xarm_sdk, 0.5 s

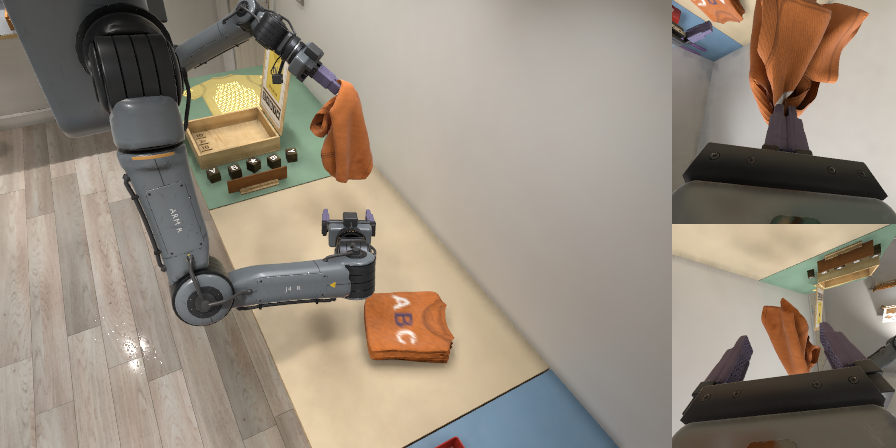R 428 -184 1073, 40 85 -34, -91 42 0, 94. L 513 68 1278, 60 -60 -53, 70 71 0, 5. Base. Camera 13 -880 1861, 34 62 -71, 90 -44 5
right.set_servo_cartesian([428.1, -184.2, 1073.4, -180.0, 69.9, -114.9])
right.set_gripper_position(850)
left.set_servo_cartesian([513.2, 68.2, 1277.5, 179.9, 58.2, 135.2])
left.set_gripper_position(41)
base.move(0.0, 0.0, 0.0)

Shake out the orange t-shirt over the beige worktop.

right.set_servo_cartesian([428.1, -184.3, 1073.5, -179.9, 69.9, -114.9])
left.set_servo_cartesian([513.0, 68.0, 1277.3, 180.0, 58.2, 135.2])
left.set_gripper_position(31)
base.move(-0.1, -0.1, 0.0)
